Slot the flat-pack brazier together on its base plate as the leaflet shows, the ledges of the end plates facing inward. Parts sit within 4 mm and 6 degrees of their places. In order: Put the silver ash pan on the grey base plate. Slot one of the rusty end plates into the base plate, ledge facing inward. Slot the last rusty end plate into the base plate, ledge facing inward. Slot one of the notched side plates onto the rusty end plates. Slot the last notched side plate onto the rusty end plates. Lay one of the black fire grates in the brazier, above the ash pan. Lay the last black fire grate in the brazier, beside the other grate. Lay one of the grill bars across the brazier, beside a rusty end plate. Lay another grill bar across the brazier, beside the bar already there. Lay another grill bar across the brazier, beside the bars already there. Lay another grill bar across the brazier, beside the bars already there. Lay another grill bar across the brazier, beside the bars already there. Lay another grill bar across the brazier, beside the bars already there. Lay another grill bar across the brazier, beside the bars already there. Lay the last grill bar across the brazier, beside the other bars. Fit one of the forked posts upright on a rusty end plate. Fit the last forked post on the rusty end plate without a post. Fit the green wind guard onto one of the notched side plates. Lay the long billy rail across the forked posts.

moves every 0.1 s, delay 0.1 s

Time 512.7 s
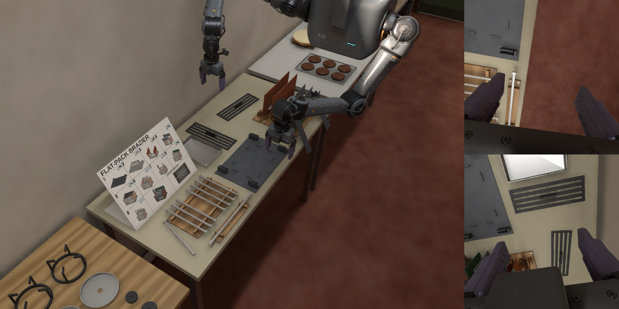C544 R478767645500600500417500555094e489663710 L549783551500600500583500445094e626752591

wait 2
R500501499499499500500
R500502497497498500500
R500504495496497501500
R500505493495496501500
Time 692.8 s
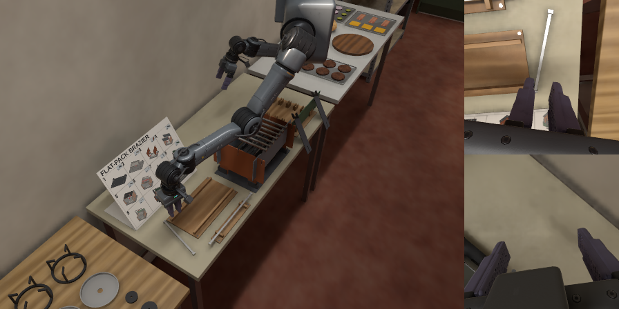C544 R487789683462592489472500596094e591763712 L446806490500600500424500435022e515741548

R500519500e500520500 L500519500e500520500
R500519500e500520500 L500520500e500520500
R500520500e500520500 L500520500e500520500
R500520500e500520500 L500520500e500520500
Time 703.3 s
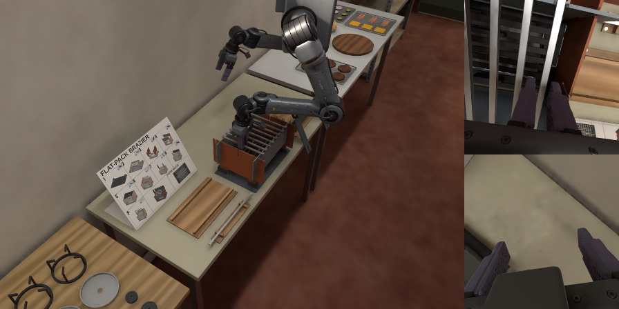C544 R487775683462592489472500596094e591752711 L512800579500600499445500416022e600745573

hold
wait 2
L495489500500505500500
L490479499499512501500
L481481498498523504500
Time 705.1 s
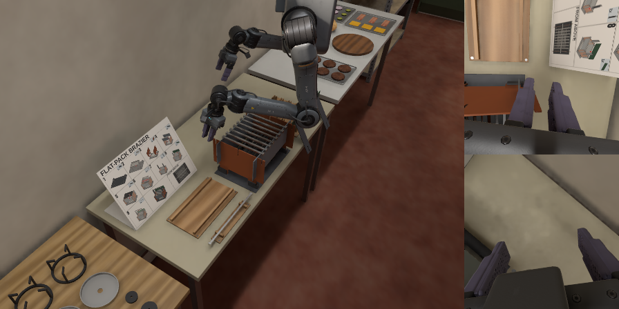C544 R487775683462592489472500596094e591752711 L472787577472596491431487571022e577753576

L470496498487536503500
L470495498488531503500
L472495499489525502500
L482497499493515501500
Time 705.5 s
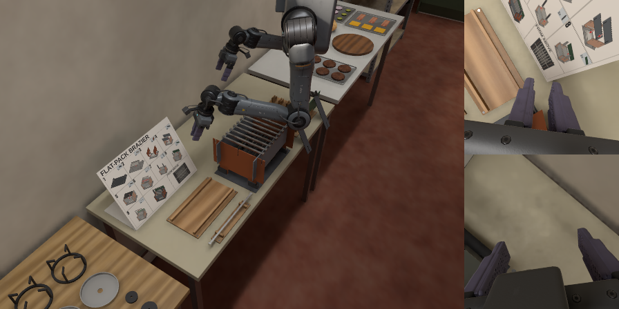C544 R487775683462592489472500596094e591752711 L459785576463592489475502597022e567754574

hold
hold
hold
hold
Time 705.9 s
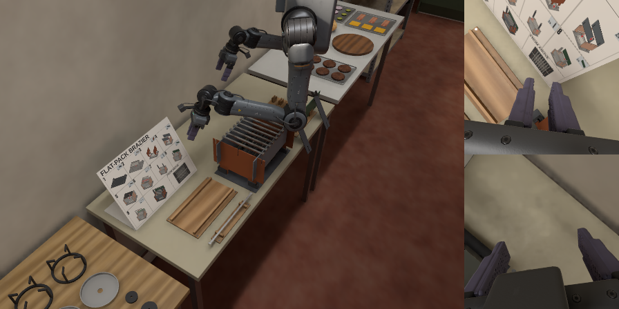C544 R487775683462592489472500596094e591752711 L456784576462592489484505599022e564754572

L500500500 B494500496
B484500488
B472500479
B461501471
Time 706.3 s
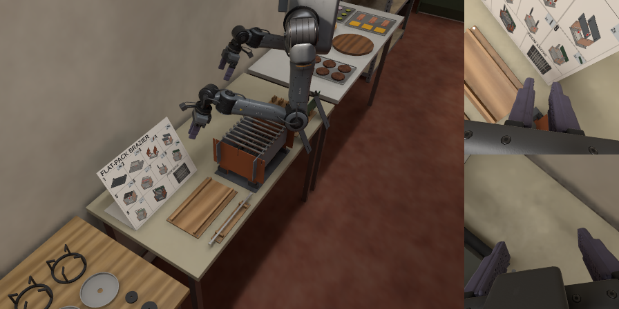C544 R492775685462592490474500597094e595752711 L458784579462592490486505599022e565754572

B452501465
B445502460
B440503456
B438503454
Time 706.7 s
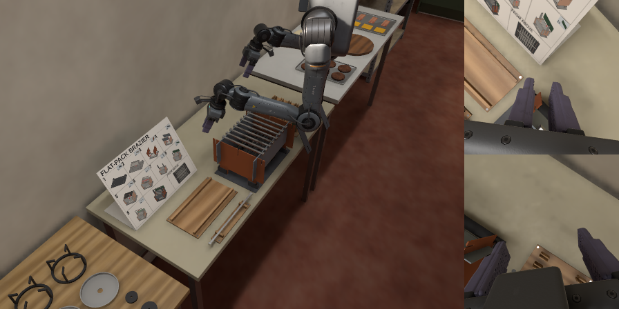C544 R519775692461592494485500599094e622752706 L474784590461592494497505600022e578754571

B437503453
B438503453
B441503456
B447502461
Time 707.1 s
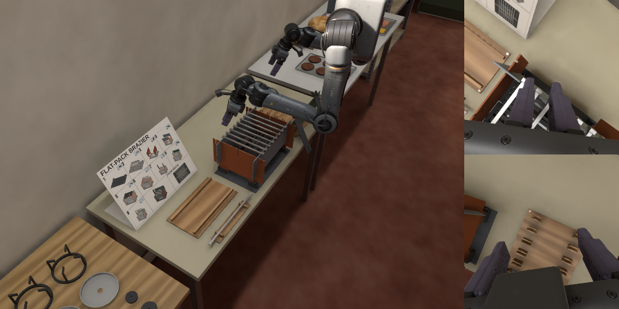C544 R555775696461592500500500600094e658752694 L495784601460592500512505599022e595754568

B454502466
B463501472
B473501480
B485500488
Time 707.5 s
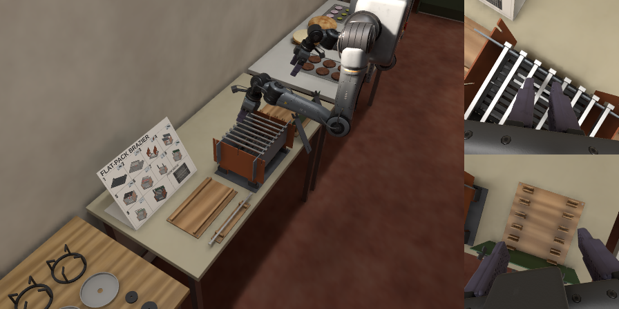C544 R579776695461592504510500600094e684752683 L510784607461592504521505598022e608754563

B494499495
B493497495
B484494487
B472489478
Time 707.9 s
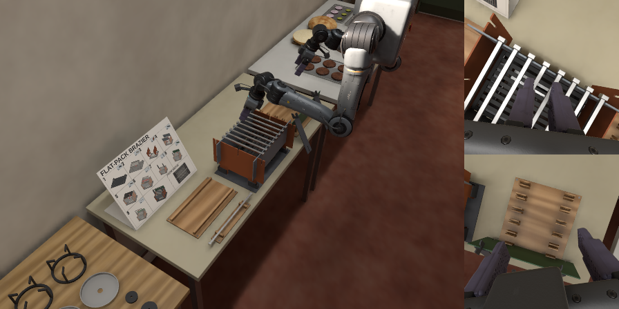C544 R584775696461592505512500599094e691752680 L513784610460592505524505597022e611754563

B462486470
B454483464
B448481459
B443480456
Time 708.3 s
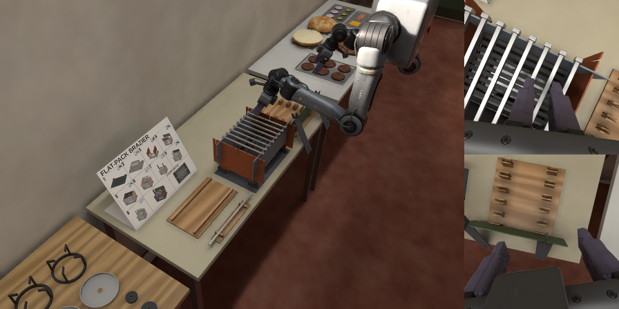C544 R611775699462592509522500598094e712752674 L532784621461592509533505594022e622754564

B441479454
B440479453
B441479454
B445481456
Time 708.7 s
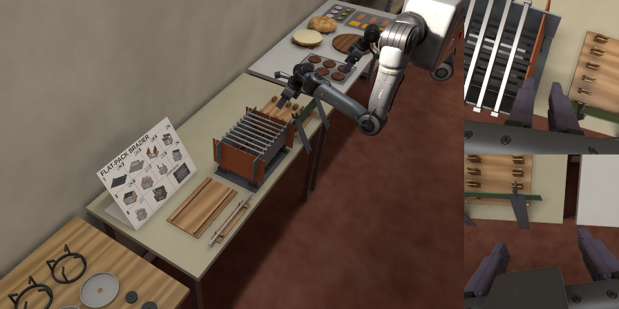C544 R650775700463592514536500593094e746752660 L560784634463592514547505588022e641754565

B450483460
B457485466
B466487473
B476490480
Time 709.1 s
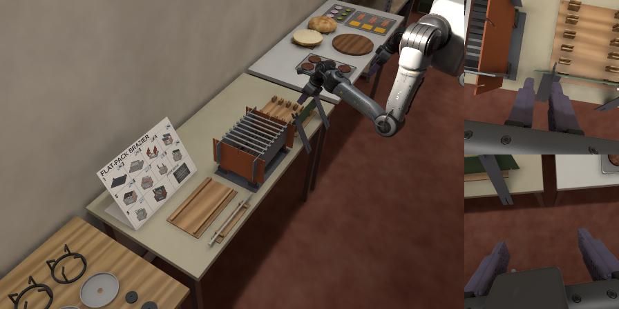C544 R681775696465592518547500588094e773752644 L585784640465592518557505582022e657754563

B486494488
hold
hold
hold
